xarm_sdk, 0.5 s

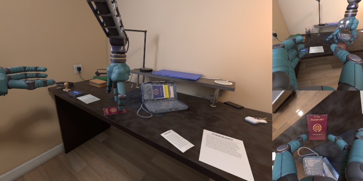R 775 310 54, 0 2 -100, 56 83 2, 88, tips 0 -60 232, 37 159 211, 0 56 235, -37 159 211. L 521 607 187, 99 -12 -7, -12 -99 -5, 113, tips 0 72 232, 37 -70 235, 0 -70 235, -37 -70 235. Camera 284 -178 361, 76 56 -32, 60 -80 3
right.set_servo_cartesian([774.7, 310.3, 54.0, 179.0, -0.4, 146.2])
right.set_gripper_position(370)
right.move_thumb(0.0, -59.8, 231.8)
right.move_index(36.8, 159.0, 211.3)
right.move_middle(0.0, 56.4, 234.6)
right.move_ring(-36.8, 159.0, 211.3)
left.set_servo_cartesian([521.2, 607.2, 187.2, -142.6, -84.8, -44.4])
left.set_gripper_position(477)
left.move_thumb(0.0, 71.8, 232.0)
left.move_index(36.8, -69.6, 234.6)
left.move_middle(0.0, -69.6, 234.6)
left.move_ring(-36.8, -69.6, 234.6)

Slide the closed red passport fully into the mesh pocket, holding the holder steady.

right.set_servo_cartesian([777.6, 307.3, 39.5, 179.0, -0.4, 146.2])
right.set_gripper_position(294)
right.move_thumb(0.0, -49.6, 230.8)
right.move_index(36.9, 157.3, 212.0)
right.move_middle(0.0, 41.8, 232.4)
right.move_ring(-36.9, 157.4, 212.0)
left.set_servo_cartesian([521.3, 607.4, 187.1, -141.5, -84.8, -45.5])
left.set_gripper_position(482)
left.move_thumb(0.0, 72.3, 232.0)
left.move_index(36.9, -70.3, 234.6)
left.move_middle(0.0, -70.3, 234.6)
left.move_ring(-36.9, -70.3, 234.6)
